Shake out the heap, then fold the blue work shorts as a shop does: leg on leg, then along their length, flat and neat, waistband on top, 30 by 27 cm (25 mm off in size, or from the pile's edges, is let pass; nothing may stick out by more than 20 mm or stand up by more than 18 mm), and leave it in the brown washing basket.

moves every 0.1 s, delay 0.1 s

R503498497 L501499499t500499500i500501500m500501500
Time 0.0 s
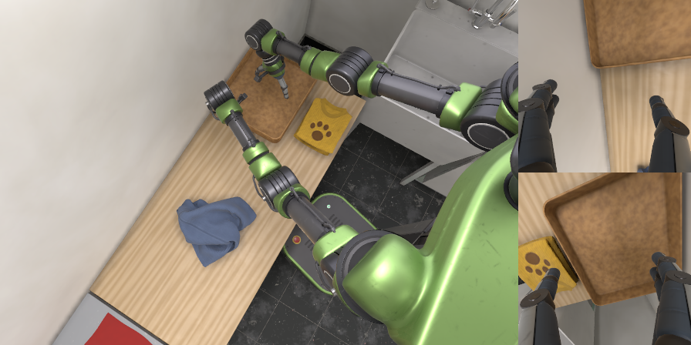C577 R511795410500600500429500570126t500425646i512574647m488574647e562708371 L466794379475588541565546440126t500575645i512426647m488426647e515734293

R504499500501502501500 L501498499501498500500
R505500504501505502500t500501500i500499500m500499500 L501498498501496500500
R507502510502509505500t500503501i500498501m500498501 L501496498503492500500t500497501i500502501m500502501
R509503516502512507500t500507503i500495502m500495502 L501495497504489500500t500494503i500505502m500505502
R512504520503516509500t500502501i500498501m500498501 L501494497505486500500t500497501i500502501m500502501
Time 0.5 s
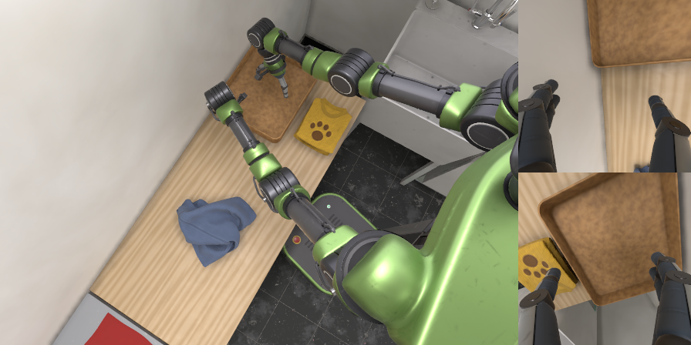C577 R512796413496600501434497575126t500428647i512572647m488572647e566713371 L466794378473587541569547445126t500572646i512429647m488429647e516735292

R515504523504518510500t500507503i500494502m500494502 L501493497506484501500t500491503i500507502m500507502
R518504523505520511500t500498499i500502499m500502499 L501493497506483500500t500501499i500499499m500499499
R520502522505521511500t500507502i500495502m500495502 L501492497506482500500t500492502i500507502m500507502
R522500520504521511500t500497497i500501498m500501498 L502493496506482499500t500503497i500499498m500499498
R523498519503521511500t500499497i500499498m500499498 L502493496506481498500t500501497i500501498m500501498
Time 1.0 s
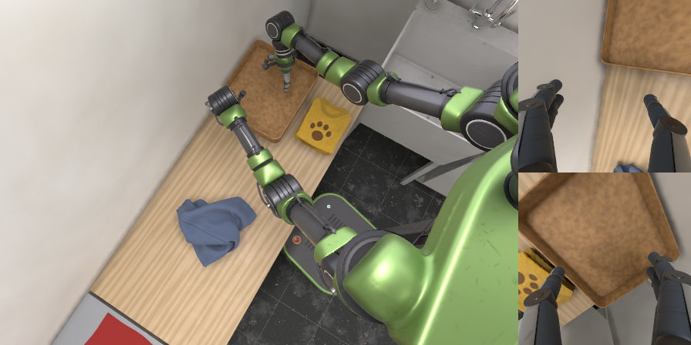C577 R518797422484598509457485589117t500433648i512568649m488568649e578726370 L466791378463584540579551466114t500565648i512434649m488434649e519739288

R524496519503521512500t500498497 L503493495507481497500t500502497i500499498m500499498
R525495518503521512500t500500499i500501499m500501499 L504493495507481497500t500500499
R526493517502521512500t500510503i500493502m500493502 L505493494507481497500t500489503i500508502m500508502
R527492516502521512500t500503500i500496500m500496500 L506493494507481496500t500496500i500504500m500504500
R528490514502521512500t500505501i500496501m500496501 L506492493507481495500t500497499i500504499m500504499
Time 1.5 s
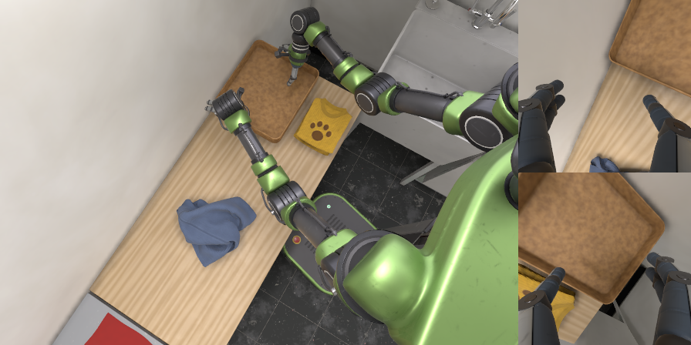C577 R527795430472594518487477597110t500437647i512564648m488564648e592737367 L467789376456582537586550492106t500561647i512438648m488438648e522743283

R530487511502520512500t500513502i500491502m500491502 L507492493507481494500t500503499i500498499m500498499
R532484507501520512500t500498499i500501499m500501499 L508492492507481494500t500491501i500507501m500507501
R534481504501520512500t500506500i500495500m500495500 L510492491507481493500t500497500i500504500m500504500
R536478500500520513500t500496497i500502498m500502498 L511492490507481492500t500497500
R537476497500520513500t500503500i500498500m500498500 L512491490507481491500t500499500
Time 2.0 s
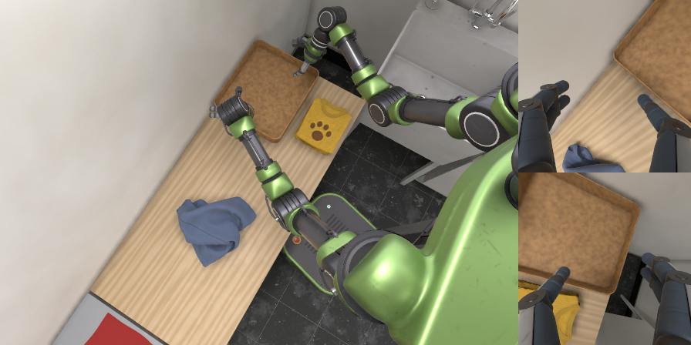C577 R539789434464589529518477596100t500442647i512559648m488559648e604746360 L470786373454582533589542520098t500558646i512443647m488443647e526746279

R538473494500520514500t500512501i500491501m500491501 L514491489507481491500t500489501i500508501m500508501
R539471491500520514500t500502500i500499500m500499500 L515491490507481490500t500498500i500503500m500503500
R539468486500519514500t500507500i500494500m500494500 L517491489507481489500t500499499i500504500m500504500
R538465481500519514500t500495498i500501498m500501498 L518490489508481488500t500499499i500502499m500502499
R536463475499518515500t500501499i500500499m500500499 L519490489507481487500t500487500i500509500m500509500
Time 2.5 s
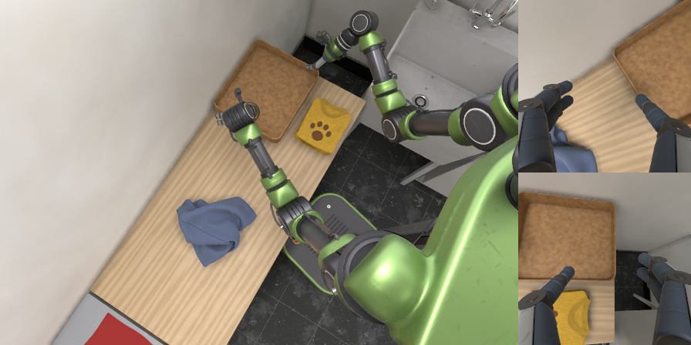C577 R554778431457581539546483587089t500448647i512554648m488554648e616753347 L476783370457586530585526546089t500554646i512448647m488448647e529750273

R534461471499517515500t500509499i500494500m500494500 L520489489508482486500t500498500i500501500m500501500
R532460469499515515500t500500499i500499500m500499500 L520489489507483486500t500490500i500508500m500508500
R531460469499514514500i500499500m500499500 L521489490507484487500t500502499i500500499m500500499
R527464471499512512500t500494500 L519490491506486488500t500502499
R523469475499510510500 L516491493505489490500i500498500m500498500
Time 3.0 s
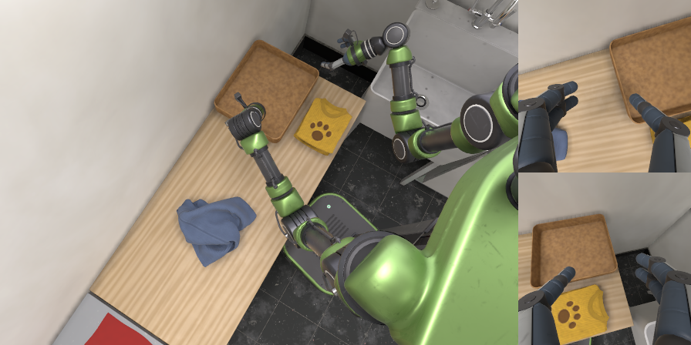C577 R567763421451573547566496575089t500447645i512553647m488553647e624757331 L484779366466590529575507566077t500547646i512453646m488453646e533753267

R516478482500507507500 L511494495503492493500
R509487489 L507496497
hold
hold
hold
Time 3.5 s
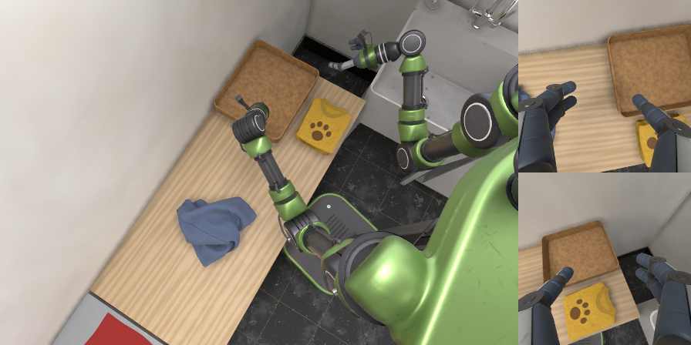C577 R571757416450570550570500571090t500446646i512553647m488553647e626758326 L487777365470591529570500571080t500549645i512452647m488452647e534753266

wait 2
L500499498
R501498498 L500499497
L500499497
hold
R501499498
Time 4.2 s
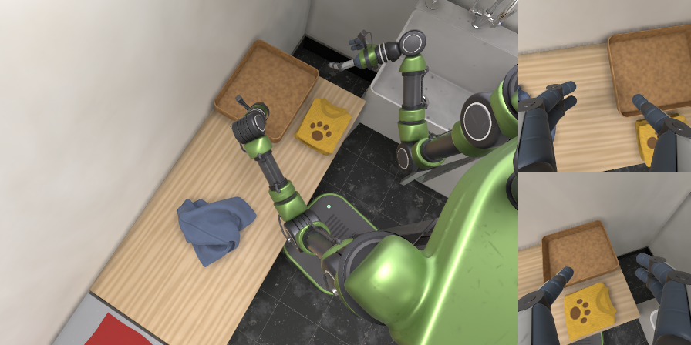C577 R571757416450570550570500571090t500446646i512553647m488553647e626758326 L487777365470591529570500571080t500549645i512452647m488452647e534753265

hold
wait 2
B500501501
B499507504
B498519510
B496532517
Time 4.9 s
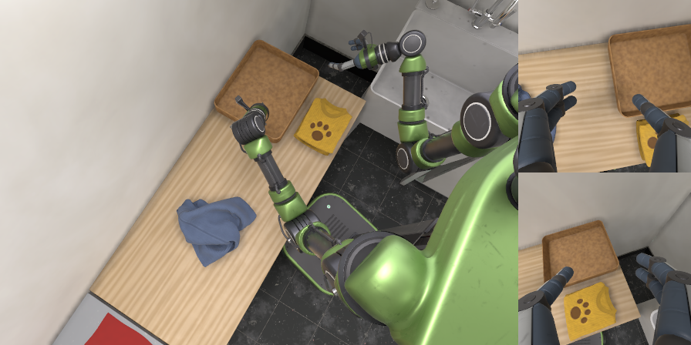C577 R569757415449570549570500572090t500446646i512553647m488553647e623758323 L486777363469591529570501572080t500549645i512452647m488452647e532753262

B494544523
B492554529
B490562533
B489566535
B489567536
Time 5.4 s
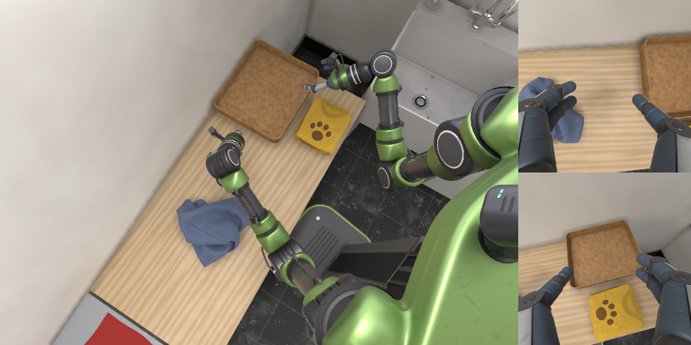C577 R539757389445570545563500578090t500446646i512553647m488553647e601758302 L461777329467591526562500578080t500549645i512452647m488452647e517753231

B490566536
B491562534
B492556530
B493547526
B494537520
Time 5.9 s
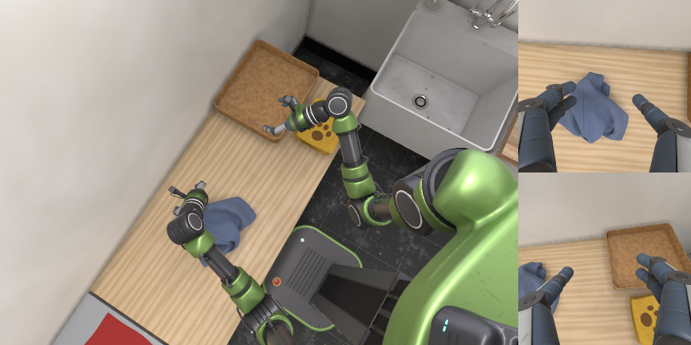C577 R507757354440570538553500585090t500446646i512553647m488553647e579758276 L437777285464591522553500585080t500549645i512452647m488452647e504753197

B496525514
B498512507
R503501504
hold
L501500502500500500500
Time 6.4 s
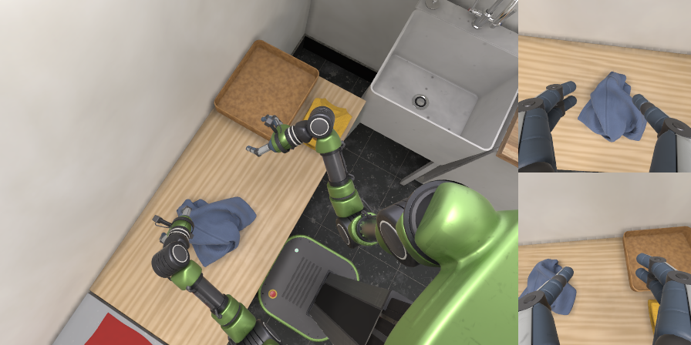C577 R499757343439570536550500587090t500446646i512553647m488553647e575758270 L431777273463591521550500587080t500549645i512452647m488452647e502753189

hold
hold
L500499495
hold
hold
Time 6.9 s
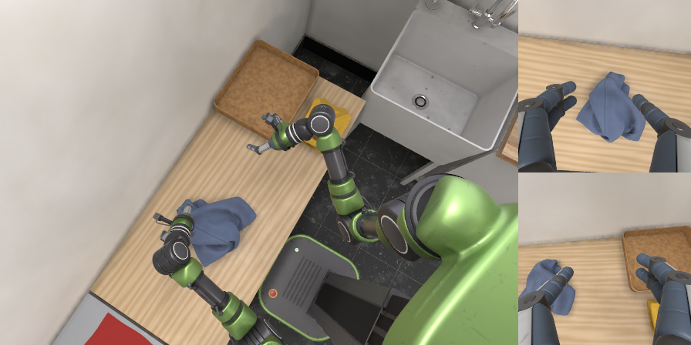C577 R499757344439570536550500587090t500446646i512553647m488553647e575758270 L431777273464591521550500587080t500549645i512452647m488452647e502753189

hold
hold
hold
hold
hold
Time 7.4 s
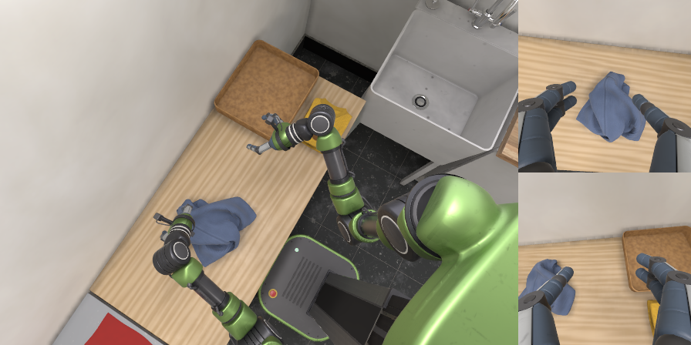C577 R499757344439570536550500587090t500446646i512553647m488553647e575758270 L431777273463591521550500587080t500549645i512452647m488452647e502753189

R501500498 L501501498
R501506499e500506501 L501506499e499506501
R501514499e500515501 L501514499e499515501
R501524499e500524500 L500524499e499523501
R500532499e500528499 L500531499e500528500
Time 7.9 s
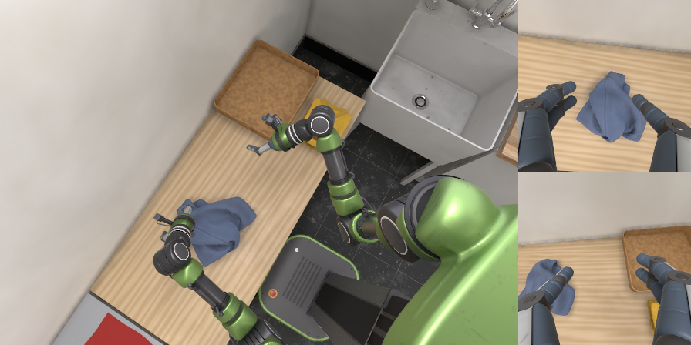C577 R499760344439570536550500587090t500446646i512553647m488553647e575761270 L432780273464591521550500587080t500549645i512452647m488452647e502757189

R500534499e501529498 L500534499e500529500
R500531499e500529499 L501531499e500529500
R501529499e500529500 L501529499e500529500
R501527499e499529501 L501527499e499529501
R501525499e499529502 L500526499e499529501
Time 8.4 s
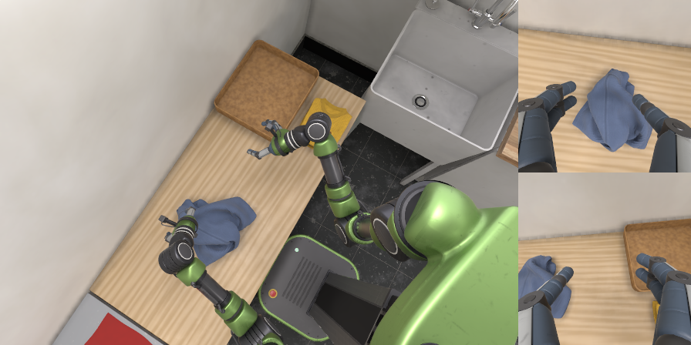C577 R499772344439570536550500587090t500446646i512553647m488553647e576773270 L431792273464591521550500587080t500549645i512452647m488452647e502768188

R500520499e498527504 L500520499e498526502
hold
hold
hold
hold
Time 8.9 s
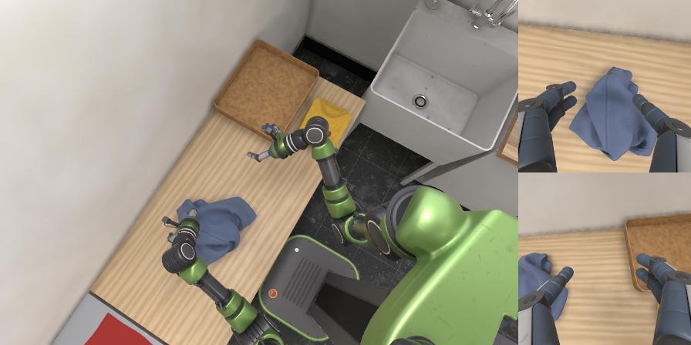C577 R499778344439570536550500587090t500446646i512553647m488553647e575779270 L431799273463591521550500587080t500549645i512452647m488452647e502775189

L500507502500501499500t500499500i500501500m500501500
L498514507499503499500t500495500i500503500m500503500
L496525512498506498500t500497500
L494533516498508497500t500493500i500505500m500505500
L492540518498509496500t500484498i500512499m500512499
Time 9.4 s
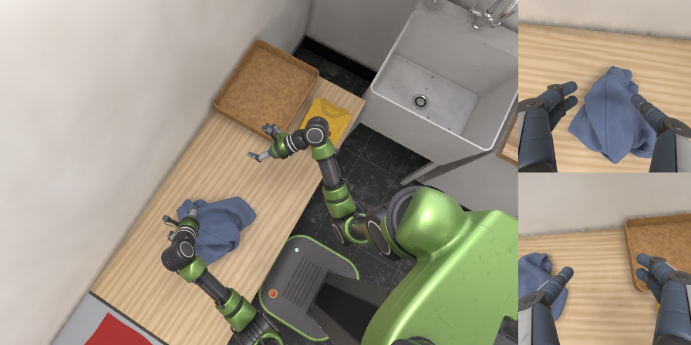C577 R499779344439570536550500587090t500446646i512553647m488553647e575779270 L431803275465591521553500585074t500546645i512454647m488454647e500774191

R501499499 L490544518498509496500t500496500i500505500m500505500
L489547517498509496500t500495500i500505500m500505500
L488548515498508497500t500505501i500498500m500498500
L488547513499506498500i500499500m500499500
L488544511
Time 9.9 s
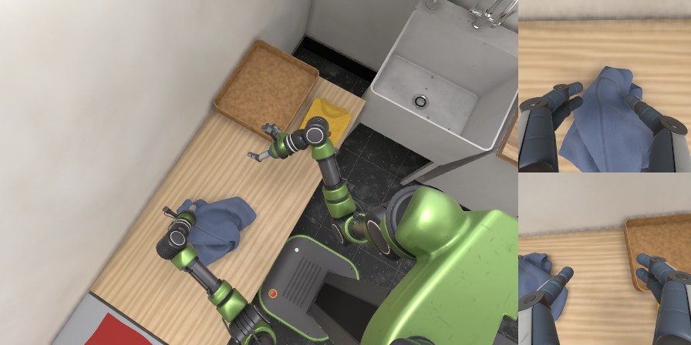C577 R499779344439570536550500587090t500446646i512553647m488553647e575779270 L426821283473594522563500578060t500539645i512461646m488461646e492769198

L491538508
L493530506
L495518503
L498509501
hold
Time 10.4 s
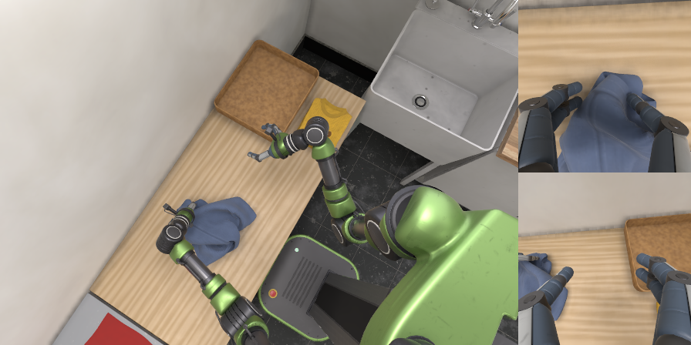C577 R499779344439570536550500587090t500446646i512553647m488553647e575779270 L423834286474594522564500577063t500541645i512461646m488461646e488766201

hold
hold
Lt500496500i500504500m500504500
Lt500495500i500505500m500505500
Lt500495500
Lt500495500i500505500m500505500
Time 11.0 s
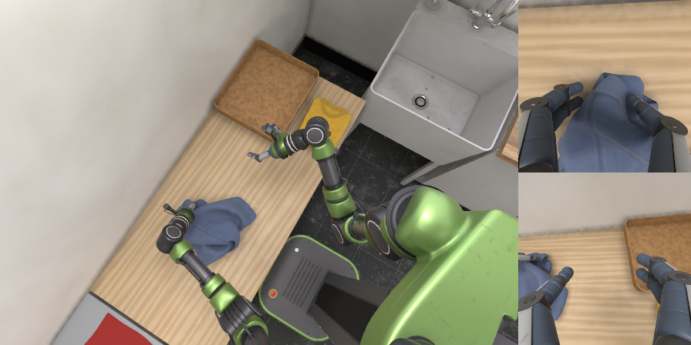C577 R499779344439570536550500587090t500446646i512553647m488553647e575779270 L423835286474594522564500577056t500537645i512464646m488464646e488766201

Lt500495500i500505500m500505500
Lt500495500i500505500m500505500
Lt500495500i500505500m500505500
Lt500495500i500505500m500505500
Lt500495500i500505500m500505500
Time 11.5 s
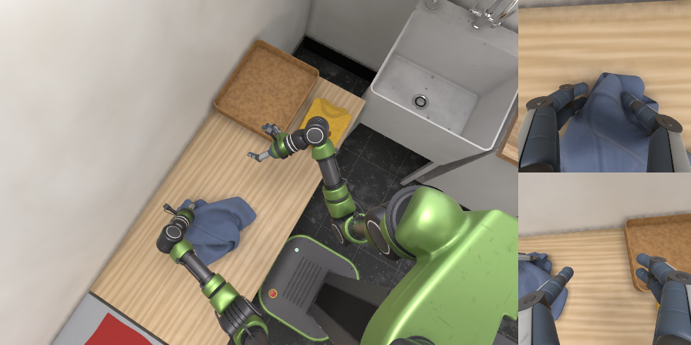C577 R499779344439570536550500587090t500446646i512553647m488553647e575779270 L423835286474594522564500577043t500531646i512470647m488470647e488766201

Lt500495500i500505500m500505500
Lt500495500i500505500m500505500
Lt500495500i500505500m500505500
Lt500495500i500505500m500505500
Lt500495500i500505500m500505500
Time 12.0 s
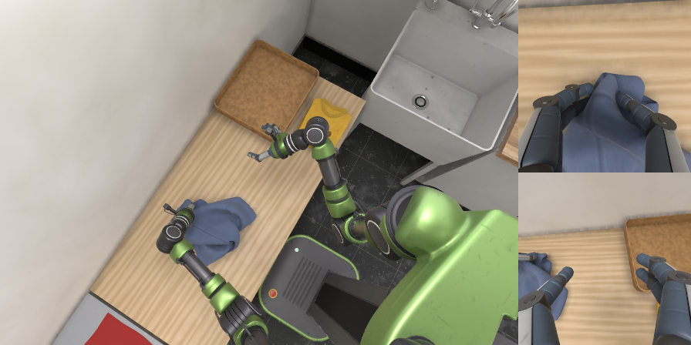C577 R499779344439570536550500587090t500446646i512553647m488553647e575779270 L423835286474594522564500577030t500524646i512477647m488476647e488766201

Lt500495500i500505500m500505500
Lt500494500i500505500m500505500
Lt500494500i500505500m500505500
Lt500494500i500505500m500506500
Lt500494500i500505500m500506500
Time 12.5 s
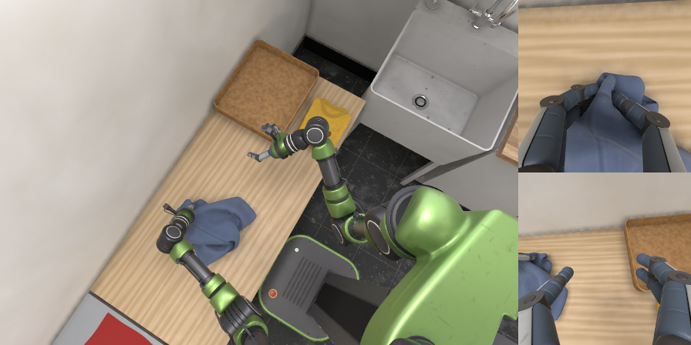C577 R499779344439570536550500587090t500446646i512553647m488553647e575779270 L423835286474594522564500577016t500516646i512484647m488483647e488766201

Lt500494500i500505500m500506500
Lt500494500i500505500m500506500
Lt500493499i500506499m500507499
Lt500493499i500506499m500507499
Lt500493499i500506500m500507499
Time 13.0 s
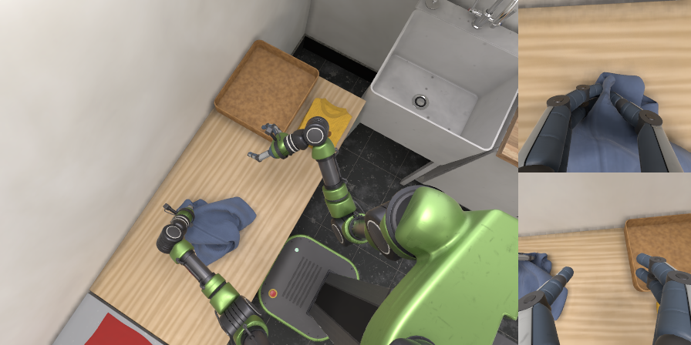C577 R499779344439570536550500587090t500446646i512553647m488553647e575779270 L423835286474594522564500577003t500510646i512490647m488489647e488766201

Lt500498499m500507499
Li500507499m500508499
Li500509498m500503498
Lt500489496i500507497m500507497
Lt500478489i500514492m500515492
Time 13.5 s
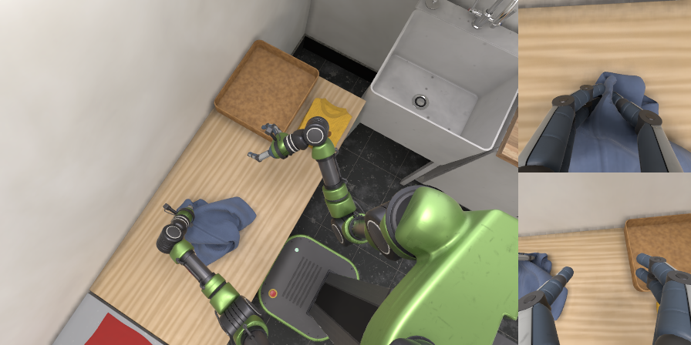C577 R499779344439570536550500587090t500446646i512553647m488553647e575779270 L423835286474594522564500577002t500512647i512494648m488492648e488766201

Lt500469481i500522487m500523487
Lt500467479i500525486m500525486
Li500524486
Lt500469480
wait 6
L500499500
hold
hold
hold
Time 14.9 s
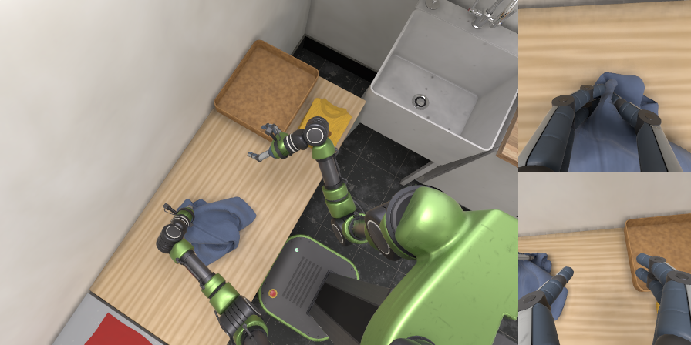C577 R499779344439570536550500587090t500446646i512553647m488553647e575779270 L423835286474594522564500577000t500508646i512494647m488494646e488766202

L500500499
hold
L500499499
L501492498500500501500
L503483498501500502500
L505471497502500503500
L507460496503500504500
L508450495504500504500i500524487
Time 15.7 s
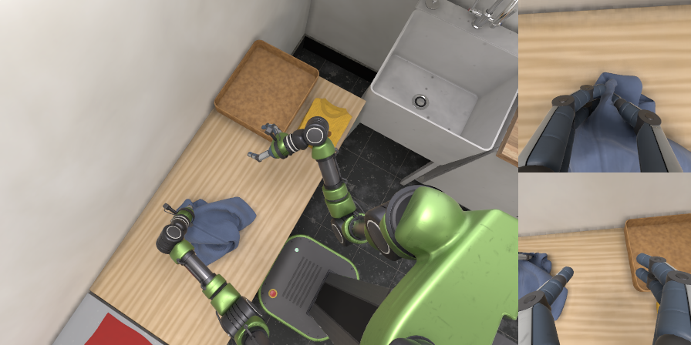C577 R499779344439570536550500587090t500446646i512553647m488553647e575779270 L423830286472593523564500577000t500508645i512494647m488494646e491768199

L509445494504500505500
L509441494505500505500
L509440494505500506500
L509440493505500506500
L509440493505500506500
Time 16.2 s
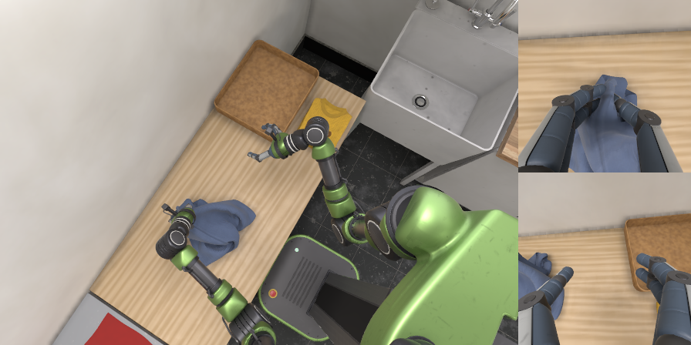C577 R499779344439570536550500587090t500446646i512553647m488553647e575779270 L426808284465589529564500577000t500508645i512494647m488494646e496772195

L509441491506500507500
L510441491507501508500
L511441489508501509500
L511441489509501510500
L511441488510501510500
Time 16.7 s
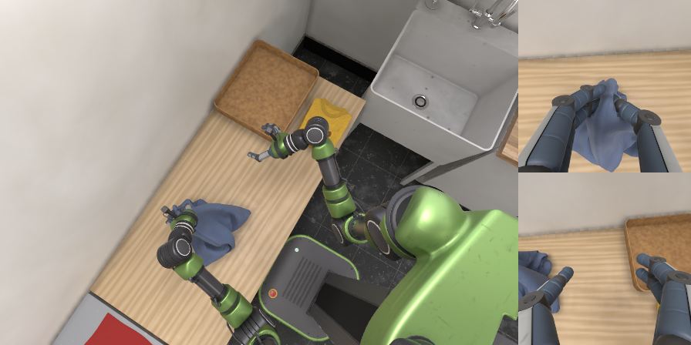C577 R499779344439570536550500587090t500446646i512553647m488553647e575779270 L430785281457582536565500576000t500508645i512494647m488494646e500774191

L512441488510501510500
L512442488510501510500
L512441488509501511500t500470481
L512442488509501511500
L511441489509501511500
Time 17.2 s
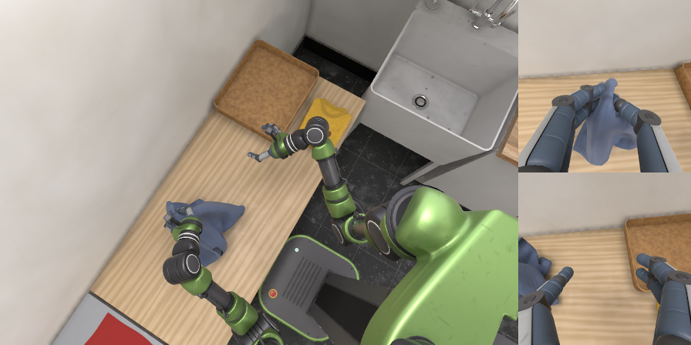C577 R499779344439570536550500587090t500446646i512553647m488553647e575779270 L434762277446570547566500575000t500508645i512494647m488494646e502775189

L510442490510501510500
L509441491510501510500
L507441492510501510500
L506441493510501511500
L505441495510501511500
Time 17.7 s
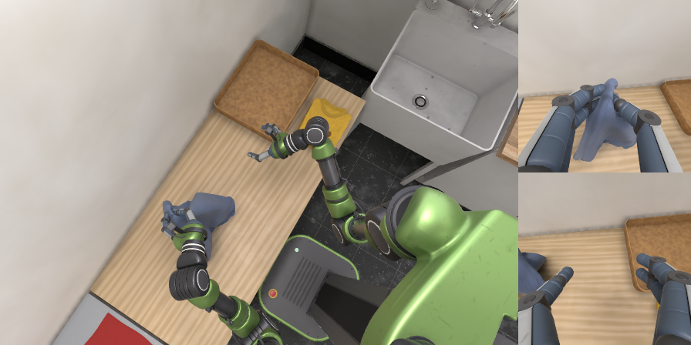C577 R499779344439570536550500587090t500446646i512553647m488553647e575779270 L437739274438555556567500574000t500508645i512494647m488494646e500774191

L504441496510502511500
L504440497510502510500
L503440497510502510500
L503440497510502510500
L503440497510502510500
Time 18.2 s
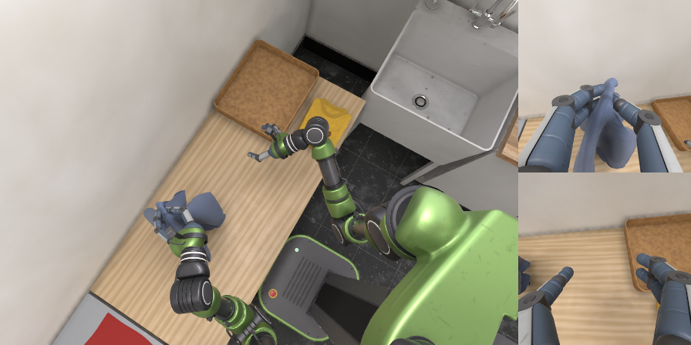C577 R499779344439570536550500587090t500446646i512553647m488553647e575779270 L438716274433538563568500573000t500508645i512494647m488494646e493770197

L503443497509502510500
L502446498509502509500
L502454498508502508500
L501463498506501507500
L501475498504501505500
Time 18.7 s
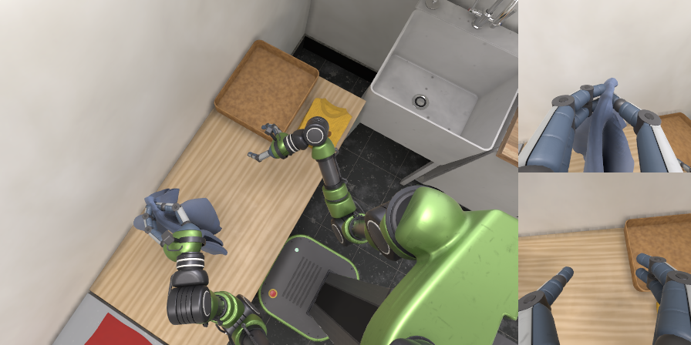C577 R499779344439570536550500587090t500446646i512553647m488553647e575779270 L439695274431522569570500571000t500508645i512494647m488494646e485764204

hold
hold
L501498499501500500500
hold
hold
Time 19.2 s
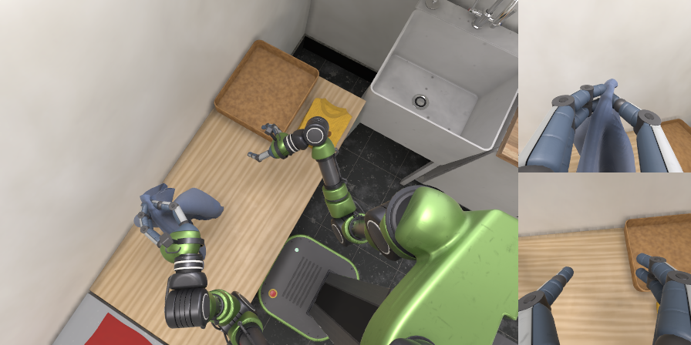C577 R499779344439570536550500587090t500446646i512553647m488553647e575779270 L439690274430518570571501571000t500508645i512494647m488494646e484763205

L501499498
hold
hold
hold
hold
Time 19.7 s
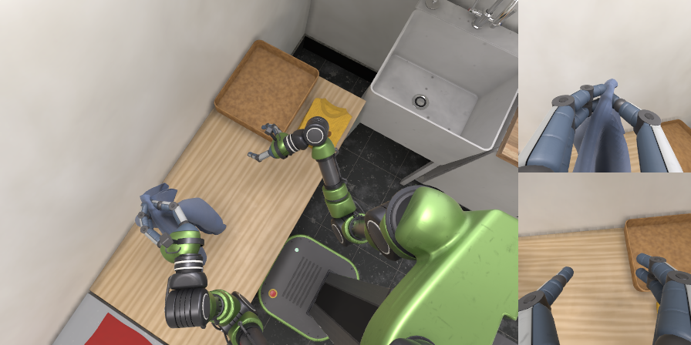C577 R499779344439570536550500587090t500446646i512553647m488553647e575779270 L439690274430517570571500571000t500508645i512494647m488494646e484763205

hold
hold
hold
hold
hold
